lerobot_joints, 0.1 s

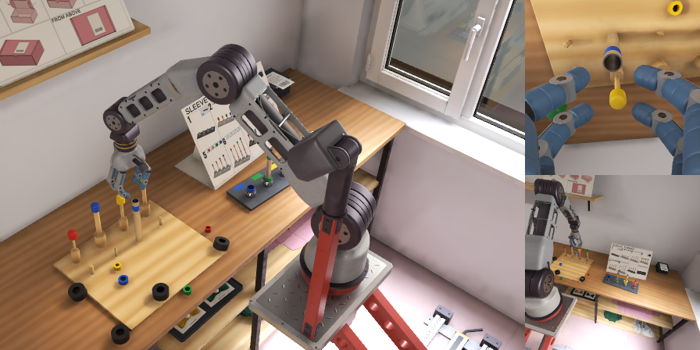R joints -13 44 89 -1 48 -71, 858 141 219, 0 -1 -100, 9 100 -1, 36, tips 18 -26 147, 18 26 146, -18 26 146, -18 -26 146. Torso joints 475. Base. Camera -217 962 1425, 45 -61 -65, -77 -64 6
{"j1.pos": -13.2, "j2.pos": 43.6, "j3.pos": 88.9, "j4.pos": -0.5, "j5.pos": 47.6, "j6.pos": -71.4, "grip.pos": 28, "thumb_x.pos": 18.3, "thumb_y.pos": -26.0, "thumb_z.pos": 146.5, "index_x.pos": 18.4, "index_y.pos": 25.8, "index_z.pos": 146.5, "middle_x.pos": -18.4, "middle_y.pos": 25.5, "middle_z.pos": 146.3, "ring_x.pos": -18.4, "ring_y.pos": -26.2, "ring_z.pos": 146.4, "t1.pos": 475.0, "forward.pos": 0.0, "left.pos": 0.0, "turn_left.pos": 0.0}

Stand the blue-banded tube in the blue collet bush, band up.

{"j1.pos": -13.2, "j2.pos": 43.8, "j3.pos": 89.0, "j4.pos": -0.4, "j5.pos": 47.2, "j6.pos": -71.5, "grip.pos": 29, "thumb_x.pos": 18.1, "thumb_y.pos": -25.4, "thumb_z.pos": 146.5, "index_x.pos": 18.4, "index_y.pos": 25.1, "index_z.pos": 146.4, "middle_x.pos": -18.4, "middle_y.pos": 25.1, "middle_z.pos": 146.4, "ring_x.pos": -18.4, "ring_y.pos": -26.3, "ring_z.pos": 146.4, "t1.pos": 475.1, "forward.pos": 0.0, "left.pos": -0.1, "turn_left.pos": 0.0}
